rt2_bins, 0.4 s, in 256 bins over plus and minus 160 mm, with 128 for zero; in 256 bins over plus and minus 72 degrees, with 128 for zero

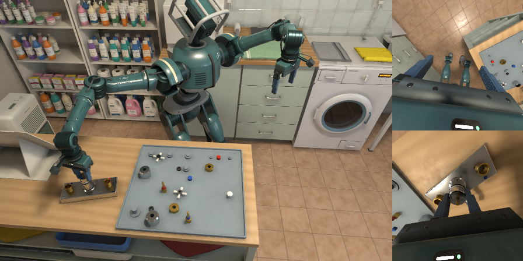R 171 -741 968, 0 1 -100, -85 -53 0, 36. L 494 86 1191, 0 0 -100, 0 -100 0, 110. Base. Camera 995 -834 1837, -56 48 -68, 66 75 -2

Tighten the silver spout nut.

0 128 128 128 127 128 39 209 128 128 128 128 128 128 0 128 128 128
